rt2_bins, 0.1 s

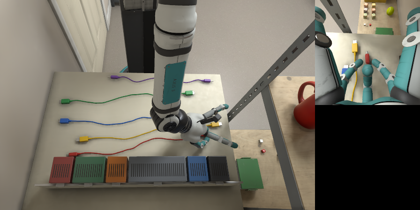R 582 91 32, 9 69 -72, 51 -65 -56, 90, tips 0 -119 127, 112 -37 129, 12 16 147, 13 -17 93, -19 -6 147. Base. Camera 768 -174 756, -41 13 -90, 19 98 6

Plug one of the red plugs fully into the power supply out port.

0 128 129 125 128 128 127 109 128 128 128 128 128 128 128 128 128 128 128 128 128 128 128 128 128 128
